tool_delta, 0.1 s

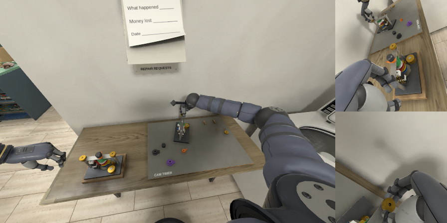R 107 525 582, 0 100 0, -10 0 99, 18, tips 14 31 124, 23 64 125, 5 64 125, -10 41 57, -22 41 52. L -459 465 205, 6 100 3, -85 7 -53, 18, tips 15 -30 124, 24 -63 126, 6 -63 125, -10 -40 66, -21 -39 60. Base. Camera 1509, 0 65 76, 100 0 0

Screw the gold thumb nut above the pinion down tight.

R500500500500499549486t504528488i497482494m500484493r499501499l500501499 L500500500500500500501t500500500i500500500m500499500r500500500l500500500 B500500500
